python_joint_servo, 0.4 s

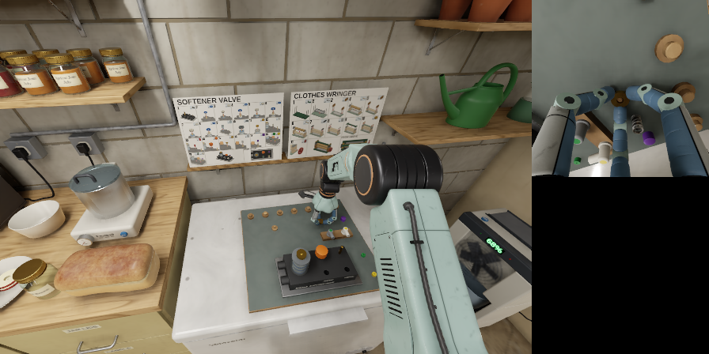R joints 10 46 80 2 47 49, 569 -105 29, 0 0 -100, 51 -86 0, 19, tips 0 -17 146, 15 8 147, -16 9 147. Torso joints 291. Base. Camera 56 197 704, 77 -12 -63, -15 -99 0
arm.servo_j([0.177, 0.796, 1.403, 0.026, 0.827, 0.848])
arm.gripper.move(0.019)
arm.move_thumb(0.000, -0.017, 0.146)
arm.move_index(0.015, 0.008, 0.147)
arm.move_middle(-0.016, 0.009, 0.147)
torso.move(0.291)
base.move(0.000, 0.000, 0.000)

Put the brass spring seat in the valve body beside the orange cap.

arm.servo_j([0.180, 0.739, 1.432, 0.026, 0.854, 0.845])
arm.gripper.move(0.004)
arm.move_thumb(0.000, -0.012, 0.144)
arm.move_index(0.009, 0.005, 0.144)
arm.move_middle(-0.009, 0.005, 0.144)
